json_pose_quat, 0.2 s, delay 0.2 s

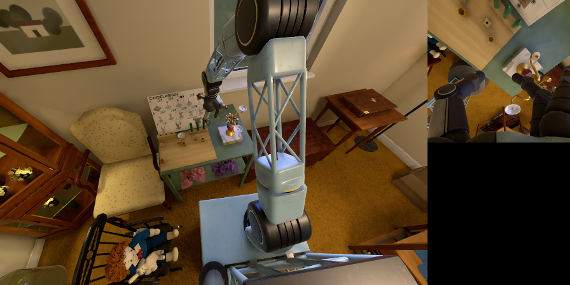R 687 116 1048, 1 0 -100, 74 -67 1, 58, tips 0 -42 176, 30 125 157, 0 39 178, -30 125 157. Base. Head -7 54. Camera 12 194 1741, 58 -7 -81, -13 -99 0
{"arm": {"position": [0.687, 0.116, 1.048], "rotation": [0.004, 0.913, 0.407, 0.005], "gripper": 0.058, "thumb": [0.000, -0.042, 0.176], "index": [0.030, 0.125, 0.157], "middle": [0.000, 0.039, 0.178], "ring": [-0.030, 0.125, 0.157]}, "base": [0.000, 0.000, 0.000], "head": [-0.128, 0.951]}

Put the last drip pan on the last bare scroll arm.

{"arm": {"position": [0.709, 0.173, 1.038], "rotation": [0.000, 0.743, 0.669, 0.006], "gripper": 0.057, "middle": [0.000, 0.040, 0.178]}}
